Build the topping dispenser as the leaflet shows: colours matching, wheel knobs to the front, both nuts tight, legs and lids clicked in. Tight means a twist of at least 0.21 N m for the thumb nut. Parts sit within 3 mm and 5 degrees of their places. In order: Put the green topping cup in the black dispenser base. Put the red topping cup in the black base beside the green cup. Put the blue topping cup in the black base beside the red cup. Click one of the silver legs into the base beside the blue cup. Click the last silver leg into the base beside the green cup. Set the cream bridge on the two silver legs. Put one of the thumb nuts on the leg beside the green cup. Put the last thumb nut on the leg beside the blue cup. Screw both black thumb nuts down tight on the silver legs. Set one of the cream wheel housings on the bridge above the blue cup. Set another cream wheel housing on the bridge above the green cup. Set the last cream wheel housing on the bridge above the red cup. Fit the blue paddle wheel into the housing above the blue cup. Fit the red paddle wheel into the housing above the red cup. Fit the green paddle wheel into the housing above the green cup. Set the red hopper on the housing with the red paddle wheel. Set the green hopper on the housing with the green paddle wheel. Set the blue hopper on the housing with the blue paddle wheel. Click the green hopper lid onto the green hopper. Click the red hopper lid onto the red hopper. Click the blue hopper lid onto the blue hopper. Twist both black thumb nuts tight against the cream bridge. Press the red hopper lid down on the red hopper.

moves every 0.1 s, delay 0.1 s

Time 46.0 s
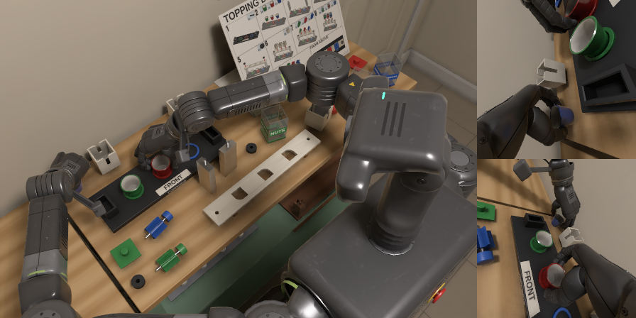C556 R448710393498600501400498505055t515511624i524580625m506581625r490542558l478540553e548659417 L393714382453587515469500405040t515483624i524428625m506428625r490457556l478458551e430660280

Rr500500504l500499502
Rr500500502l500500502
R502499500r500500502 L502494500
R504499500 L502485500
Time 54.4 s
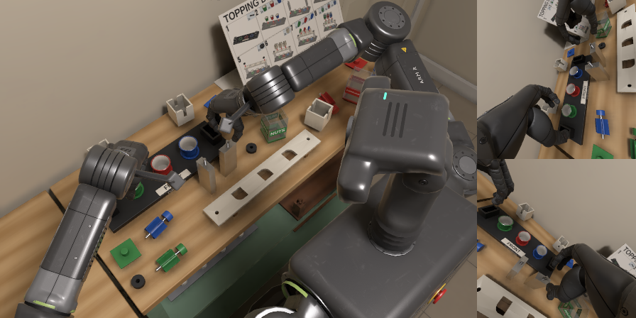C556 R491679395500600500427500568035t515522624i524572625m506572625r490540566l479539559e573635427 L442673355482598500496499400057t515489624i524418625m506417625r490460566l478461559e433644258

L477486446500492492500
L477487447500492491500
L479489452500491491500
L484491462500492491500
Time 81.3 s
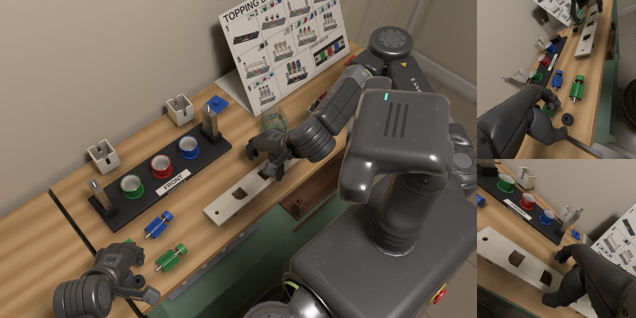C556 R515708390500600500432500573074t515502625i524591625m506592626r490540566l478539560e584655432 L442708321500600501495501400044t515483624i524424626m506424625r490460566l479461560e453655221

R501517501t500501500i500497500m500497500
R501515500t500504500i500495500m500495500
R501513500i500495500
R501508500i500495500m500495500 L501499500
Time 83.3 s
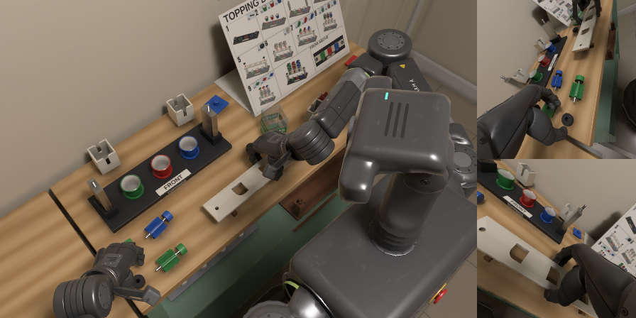C556 R515705390500600500432500574052t515511625i524578625m506578625r491540559l479540554e584652432 L442708321500600501495501400044t515483624i524424626m506424625r490460566l479461560e453655221

R475447502
R466450502e476470491
R458457503r499501499l500501499e470473488
R452464503
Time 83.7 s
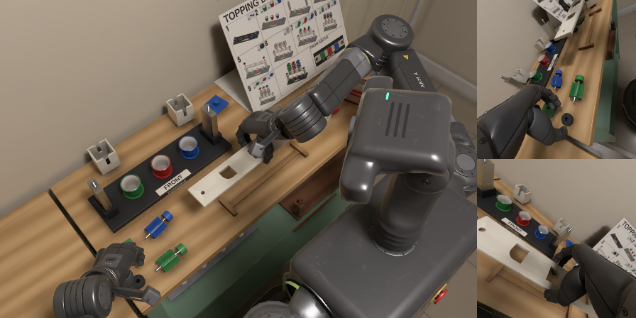C556 R506689391500600500432500574052t515511625i524578625m506578625r491541558l479540552e578644430 L442708321500600501495501400044t515483624i524424626m506424625r490460566l479461560e453655221

R447471503
R444477503500501500500r500501499l500501499
R442482504
R441487504
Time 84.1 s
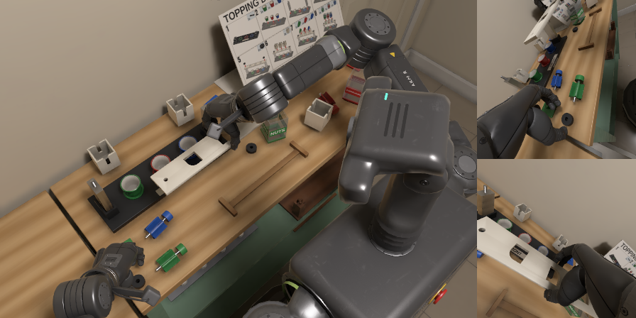C556 R484676392501600500433501574052t515511625i524578625m506578625r490542557l478542551e560636422 L442708321500600500495500400044t515483624i524424626m506424625r490460566l479461560e453655221

R440491504
R440496504e459498471
R443502504e461502470
R450506504e465504471
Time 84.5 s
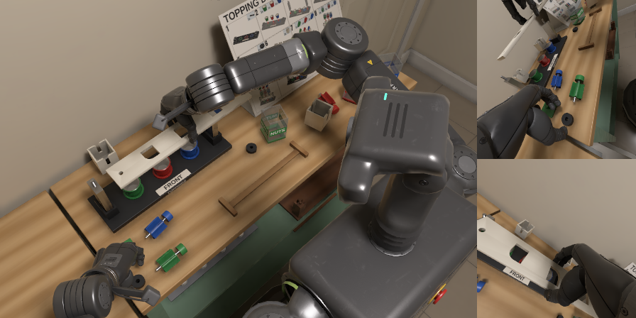C556 R461674393501600499433501574052t515511625i524578625m506578625r490542556l478542551e545636411 L442708321500600500495500400044t515483624i524424626m506424625r490460566l479461560e453655221

R463512503e474509478
R481516502e486510489
R494515501e495509497
R501509501
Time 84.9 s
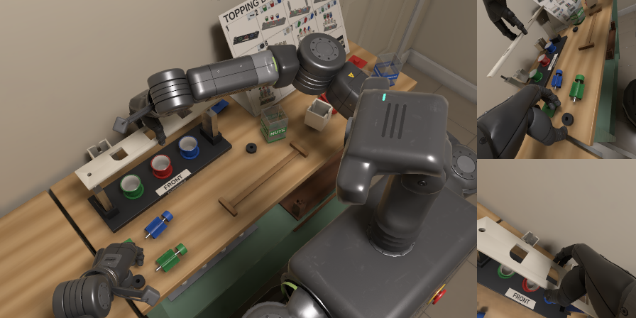C556 R448678394501600500433501574052t515511625i524578625m506578625r490542556l478542551e538639406 L442708321500600501495501400044t515483624i524424626m506424625r490460566l479461560e453655221

hold
hold
hold
hold
R501498500
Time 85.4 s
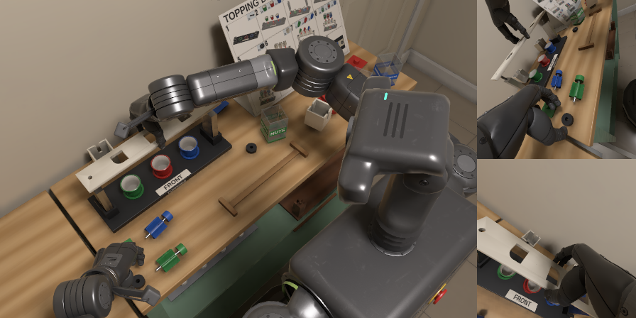C556 R448680394500600500433500574052t515511625i524578625m506578625r490542556l478542551e538639406 L442708321500600501495501400044t515483624i524424626m506424625r490460566l479461560e453655221

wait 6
L502499499
hold
hold
hold
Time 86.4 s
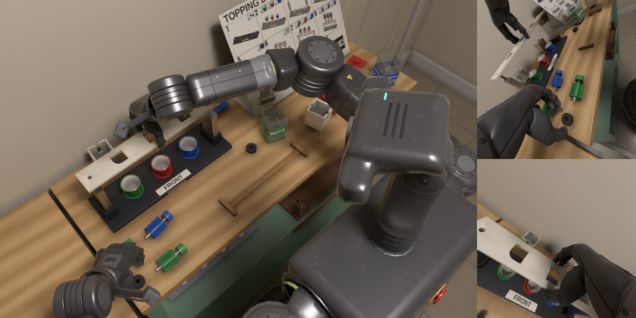C556 R448680394500600500433500574052t515511625i524578625m506578625r490542556l478542551e538639406 L442708321500600501495501400044t515483624i524424626m506424625r490460566l479461560e453655221

R502501500499501501500
R502503500498501502500
R502505500
R502505500 L502499500
R502505500 L502506500
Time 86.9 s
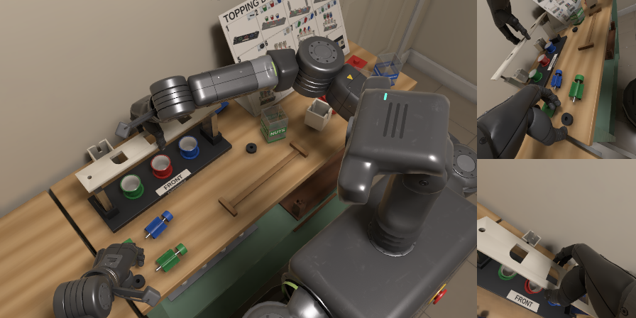C556 R448682394499600498434501575052t515511625i524578625m506578625r490542556l478542551e539641407 L442708321500600500495500400044t515483624i524424626m506424625r490460566l479461560e453655221

R502505500 L502514499499500500500
L501518499
L501516500t500497500i500503500m500503500
L501515500t500495500i500506500m500505500
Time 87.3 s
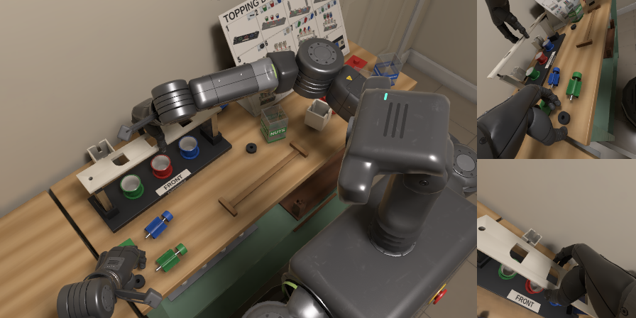C556 R448684394499600498434501575052t515511625i524578625m506578625r490542556l478542551e539642407 L442713321500600500495500400044t515483624i524424626m506424625r490460566l479461560e453655222

L502513500
L502508499t500496500i500506500m500505500
Lt500496500i500506500m500505500
Li500506500m500505500
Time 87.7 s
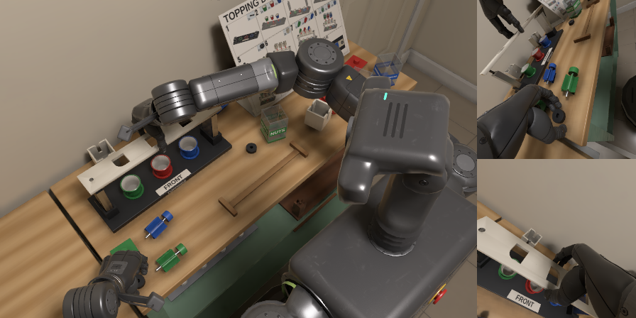C556 R448684394499600498434501575052t514511625i524578625m506578625r490542556l478542551e539642407 L442718321500600500495500400032t515478624i524430626m506430625r490460566l479461560e452655222

Lt500496500i500506500m500505500
R501499500 Lt500496500i500506500m500505500
L501500500t500499500i500506500m500505500
Lt500496499i499504499m500502499
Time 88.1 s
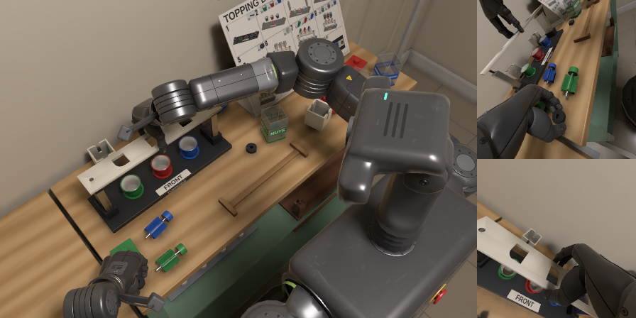C556 R448684394499600498434501575052t514511625i524578625m506578625r490542556l478542551e539642407 L442718321500600500495500400024t515476625i524437626m506436626r490460566l479461560e452655222

Lt501484496i498508497m500506497r500499498l500500498
Lt503473491i498512495m500510495r500500497l500500497
Lt503471490i498513495m500512495l501500497
Lt503472490i498515495m499513495r500500497l501499497
Lr500500497
